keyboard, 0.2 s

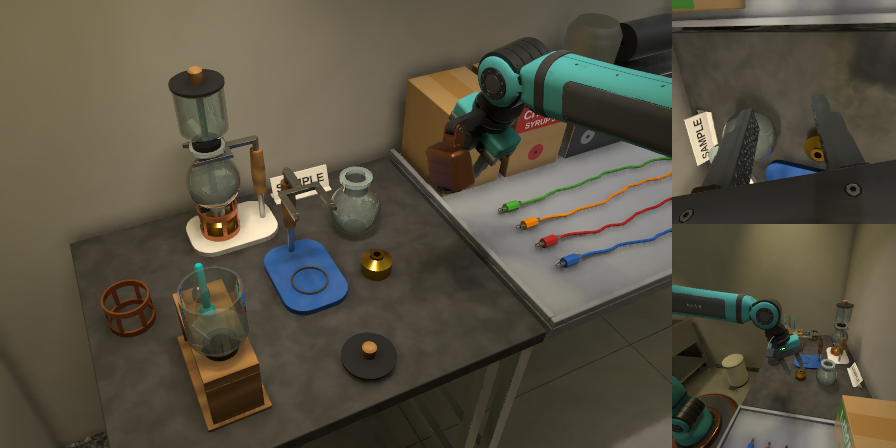R 229 601 855, -13 93 34, 56 35 -75, 42. Camera 811, 0 66 75, 100 0 0

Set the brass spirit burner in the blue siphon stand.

> a26 f22 s19 i6 q13 l4
